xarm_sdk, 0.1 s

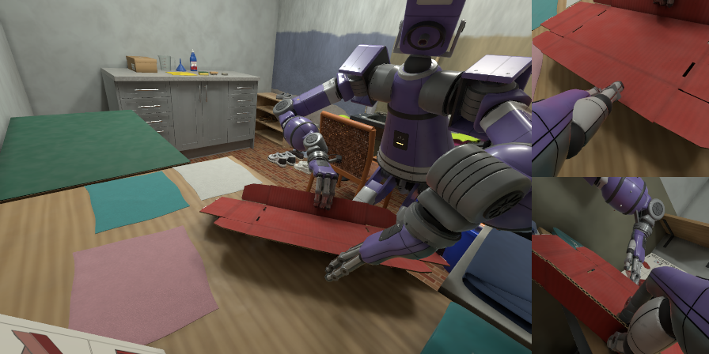R 436 36 28, 34 44 -83, 46 69 56, 0, tips 16 40 124, 20 53 126, 4 51 124, -13 48 121. L 581 309 71, -13 36 -92, -28 88 38, 30, tips 56 -104 75, 24 -144 97, 4 -153 102, -17 -144 99. Base. Camera 935 393 406, -54 -70 -46, -81 57 8
right.set_servo_cartesian([435.6, 36.5, 28.3, 146.1, 2.0, 144.9])
right.set_gripper_position(0)
right.move_thumb(15.7, 39.8, 124.0)
right.move_index(19.8, 53.0, 126.2)
right.move_middle(3.9, 50.8, 123.7)
right.move_ring(-12.7, 47.8, 120.8)
left.set_servo_cartesian([581.4, 308.9, 70.8, 157.6, -1.0, -162.2])
left.set_gripper_position(261)
left.move_thumb(55.8, -103.7, 74.6)
left.move_index(24.2, -143.5, 96.9)
left.move_middle(4.0, -153.0, 101.5)
left.move_ring(-17.2, -143.7, 99.4)
base.move(0.0, 0.0, 0.0)

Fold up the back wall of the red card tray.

right.set_servo_cartesian([437.2, 36.6, 25.2, 146.4, 1.9, 144.8])
right.set_gripper_position(5)
right.move_thumb(15.7, 65.8, 111.0)
right.move_index(18.8, 34.0, 117.2)
right.move_middle(4.3, 47.1, 122.2)
right.move_ring(-12.4, 46.6, 120.4)
left.set_servo_cartesian([576.1, 287.5, 84.9, 157.1, -1.0, -154.7])
left.move_thumb(55.9, -104.2, 74.9)
left.move_index(27.2, -143.5, 96.9)
left.move_ring(-17.4, -145.6, 96.6)
base.move(0.1, 0.1, 0.0)
